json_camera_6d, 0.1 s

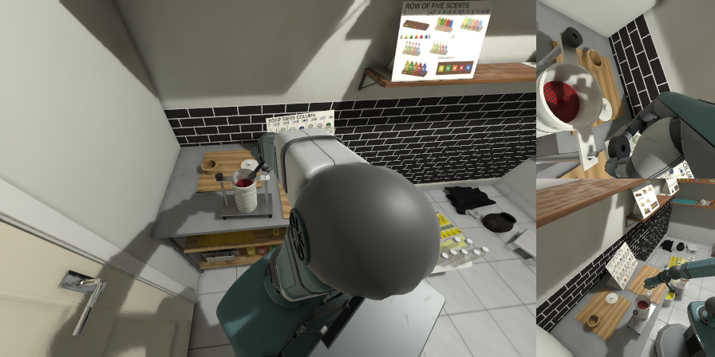R -12 -45 705, 26 49 83, -55 -63 54, 15, tips 15 26 125, 15 67 125, 7 45 62. Base. Head -39 49. Camera 1598, 0 -66 -75
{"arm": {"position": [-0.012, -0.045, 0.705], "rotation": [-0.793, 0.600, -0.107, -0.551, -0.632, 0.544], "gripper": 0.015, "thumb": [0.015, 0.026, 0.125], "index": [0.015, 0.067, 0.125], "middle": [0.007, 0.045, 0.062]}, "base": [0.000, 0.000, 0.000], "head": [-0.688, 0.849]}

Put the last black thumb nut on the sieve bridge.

{"arm": {"position": [-0.010, -0.039, 0.706], "rotation": [-0.798, 0.594, -0.107, -0.544, -0.631, 0.553], "gripper": 0.000, "thumb": [0.016, 0.039, 0.122], "index": [0.016, 0.056, 0.122], "middle": [0.007, 0.045, 0.062]}, "base": [0.000, 0.000, 0.000], "head": [-0.687, 0.849]}
